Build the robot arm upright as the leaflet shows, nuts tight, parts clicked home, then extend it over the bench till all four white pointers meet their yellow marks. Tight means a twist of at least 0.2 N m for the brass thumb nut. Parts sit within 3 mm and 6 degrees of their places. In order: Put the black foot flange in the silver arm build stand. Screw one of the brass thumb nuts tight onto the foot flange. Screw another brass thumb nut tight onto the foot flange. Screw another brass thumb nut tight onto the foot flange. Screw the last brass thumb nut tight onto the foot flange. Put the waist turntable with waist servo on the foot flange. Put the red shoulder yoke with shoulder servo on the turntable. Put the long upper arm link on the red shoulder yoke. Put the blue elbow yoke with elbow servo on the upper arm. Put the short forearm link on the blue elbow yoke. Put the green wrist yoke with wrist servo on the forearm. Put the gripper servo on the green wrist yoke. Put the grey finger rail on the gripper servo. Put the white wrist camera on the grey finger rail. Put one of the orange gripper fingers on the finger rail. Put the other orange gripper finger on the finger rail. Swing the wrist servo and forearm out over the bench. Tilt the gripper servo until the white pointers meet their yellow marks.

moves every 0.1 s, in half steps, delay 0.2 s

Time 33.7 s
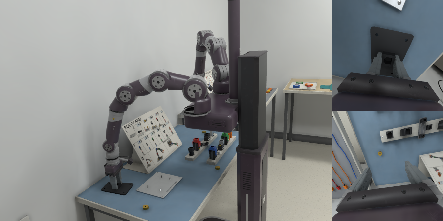C517 R550639714500600500451500413094e559520683 L423688558500600500469500405033e453569554

L532464498500536500500
L558464497500560500500
L585468496500582498500
L601472497500592498500
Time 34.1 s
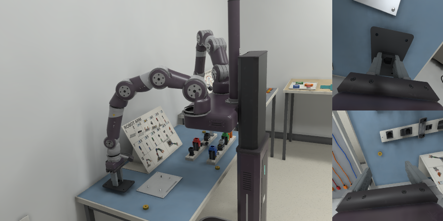C517 R550639714500600500451500413094e559520683 L426683558499600500457500410033e453562554

L605476496502594498500
L605482496502594498500
Re500500498 L603486496502594498500e514482508
L603490496500592500500
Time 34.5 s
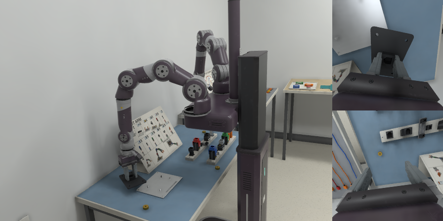C517 R550639714500600500451500413094e559520683 L445677557499600500411499454033e457552555

L603494494500592500500
L587504495500578500500
L564512496502560500500
L536518497502536498500
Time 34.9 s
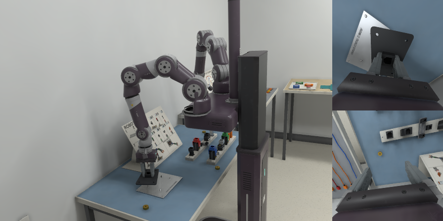C517 R550639714500600500451500413094e559520683 L467675556499600500402499521033e461549557

L514522497500514498500
L504516497
hold
hold
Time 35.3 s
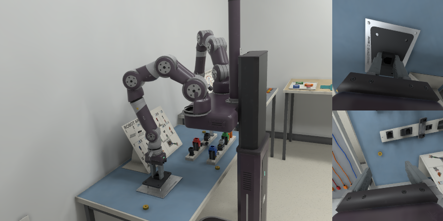C517 R550639714500600500451500413094e559520683 L476679556500600500413500549033e461555558

hold
hold
hold
L504502509
